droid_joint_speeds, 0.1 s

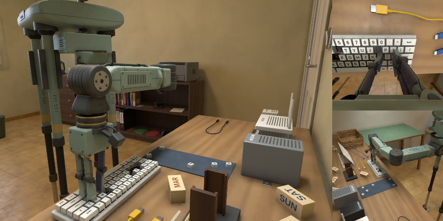R joints -25 91 87 96 -91 -90 88, 723 -223 771, 3 -5 -100, 35 -93 6, 26. Torso joints 570. Base. Camera 1181 -395 1061, -74 63 -23, 65 76 0

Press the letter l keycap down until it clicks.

[0.00, 0.00, 0.00, 0.00, 0.00, 0.00, 0.00, 0.78, 0.000, 0.000, 0.000, 0.00]
